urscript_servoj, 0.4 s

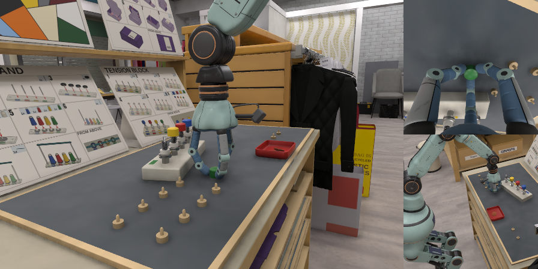R joints -1 28 102 0 39 -75, 477 10 25, 0 0 -100, 23 97 0, 22, tips 0 -18 146, 17 10 146, -16 9 146. Torso joints 156. Base. Camera 228 502 221, 48 -85 -21, -87 -49 -4
servoj([-0.0198, 0.4840, 1.7723, -0.0039, 0.6871, -1.3140])
rq_move(216)
set_thumb([0.000, -0.018, 0.146])
set_index([0.017, 0.010, 0.146])
set_middle([-0.016, 0.009, 0.146])
set_torso([0.156])
set_base([0.000, 0.000, 0.0000])

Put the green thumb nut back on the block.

servoj([-0.0198, 0.4804, 1.7725, -0.0044, 0.6902, -1.3136])
rq_move(244)
set_thumb([0.000, -0.011, 0.142])
set_index([0.007, 0.004, 0.141])
set_middle([-0.006, 0.004, 0.141])
set_base([0.000, 0.000, 0.0001])
